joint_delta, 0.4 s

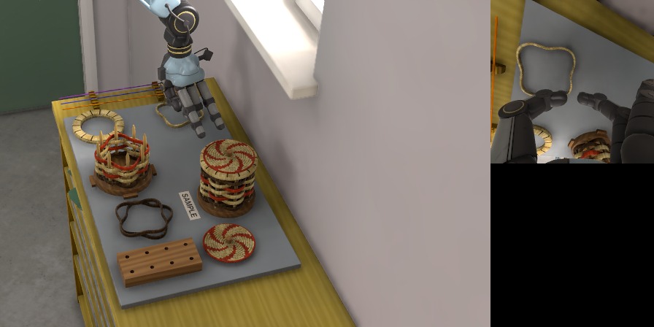R joints -40 85 -32 67 44 41 77, 791 280 61, 2 -9 -100, 21 -97 9, 16, tips 0 -21 158, 30 122 159, 0 19 160, -30 123 159. Torso joints 857. Base. Camera 119 -1235 1315, 38 66 -65, 89 -45 7

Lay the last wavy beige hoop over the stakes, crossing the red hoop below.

R505516503483498498500499t500500500i500504496m500500500r500502498 B500500500
